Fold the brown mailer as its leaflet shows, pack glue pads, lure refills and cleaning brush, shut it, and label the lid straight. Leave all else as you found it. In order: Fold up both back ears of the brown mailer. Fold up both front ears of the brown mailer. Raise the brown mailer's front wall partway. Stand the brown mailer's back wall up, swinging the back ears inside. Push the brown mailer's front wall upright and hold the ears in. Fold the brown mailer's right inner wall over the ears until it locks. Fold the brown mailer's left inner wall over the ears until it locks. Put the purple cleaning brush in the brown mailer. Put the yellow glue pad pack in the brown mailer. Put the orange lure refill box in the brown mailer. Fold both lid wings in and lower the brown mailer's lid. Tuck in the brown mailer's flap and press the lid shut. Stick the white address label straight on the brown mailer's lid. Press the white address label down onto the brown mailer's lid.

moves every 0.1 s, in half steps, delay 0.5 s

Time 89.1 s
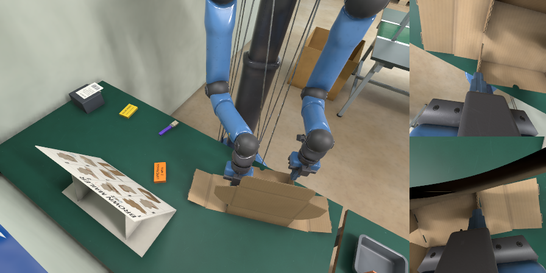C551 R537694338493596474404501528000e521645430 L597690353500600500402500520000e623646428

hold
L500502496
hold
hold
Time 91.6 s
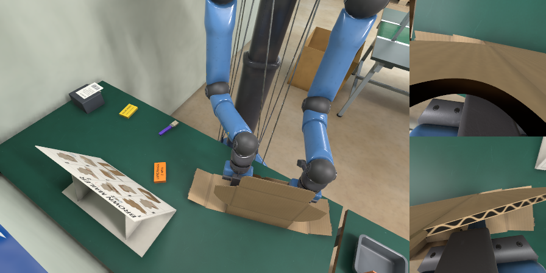C551 R533687336494597475403500523000e520645428 L593695330500600500403500524000e617642406

R414550521504500500500
R429568516506500500500
R453584508506500500500
R478580502504500500500
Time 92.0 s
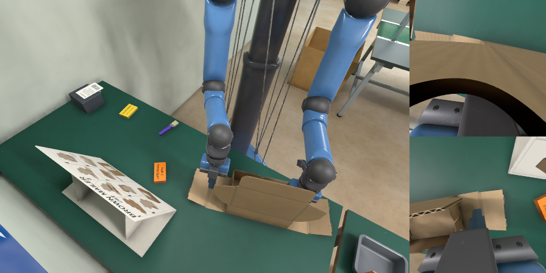C551 R514687342495597478403501524000e517646433 L593695330500600500403500524000e617642406

R492546499
hold
hold
hold
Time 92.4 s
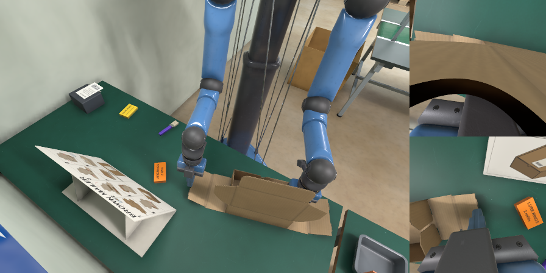C551 R495697348496598481403501523000e515646436 L593695330500600500403500524000e617642406

hold
R516502497
R530498496500502500500
R531486494498502500500
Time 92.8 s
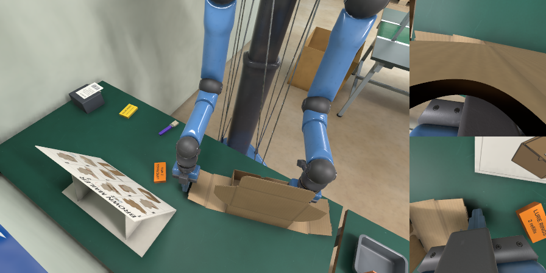C551 R492707348496598483403500523000e515646435 L593695330500600500403500524000e617642406

R529472492496500500512
R529458490496498502500
R527448490494498502530
R527438490490500501500
